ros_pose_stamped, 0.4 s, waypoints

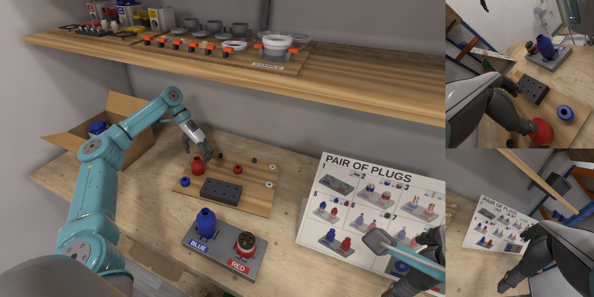R 491 -75 342, 9 11 -99, 99 6 10, 96, tips 15 -12 123, 21 106 124, 4 106 125. L 445 518 135, 0 -1 -100, -38 92 -1, 71, tips 15 -4 124, 21 -90 126, 4 -90 126. Base. Camera 202 -31 668, 42 64 -65, 84 -55 0
right_pose: {position: {x: 0.4911, y: -0.0748, z: 0.3420}, orientation: {x: -0.681, y: -0.728, z: -0.073, w: 0.007}}
right_gripper: {position: 0.0960}
right_thumb: {thumb_x: 0.0150, thumb_y: -0.0120, thumb_z: 0.1231}
right_index: {index_x: 0.0212, index_y: 0.1056, index_z: 0.1243}
right_middle: {middle_x: 0.0040, middle_y: 0.1063, middle_z: 0.1253}
left_pose: {position: {x: 0.4448, y: 0.5178, z: 0.1348}, orientation: {x: 0.196, y: -0.981, z: 0.005, w: 0.001}}
left_gripper: {position: 0.0713}
left_thumb: {thumb_x: 0.0150, thumb_y: -0.0037, thumb_z: 0.1243}
left_index: {index_x: 0.0209, index_y: -0.0898, index_z: 0.1255}
left_middle: {middle_x: 0.0044, middle_y: -0.0902, middle_z: 0.1255}
base: {forward: 0.0000, left: 0.0000, turn_left: 0.000}

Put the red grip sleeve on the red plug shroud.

right_pose: {position: {x: 0.4913, y: -0.0748, z: 0.3419}, orientation: {x: -0.681, y: -0.729, z: -0.072, w: 0.007}}
left_pose: {position: {x: 0.4593, y: 0.5506, z: 0.1029}, orientation: {x: 0.247, y: -0.969, z: -0.001, w: 0.000}}
left_gripper: {position: 0.0718}
left_thumb: {thumb_x: 0.0149, thumb_y: -0.0030, thumb_z: 0.1242}
left_index: {index_x: 0.0208, index_y: -0.0900, index_z: 0.1255}
left_middle: {middle_x: 0.0044, middle_y: -0.0904, middle_z: 0.1255}
base: {forward: 0.0001, left: -0.0001, turn_left: 0.000}
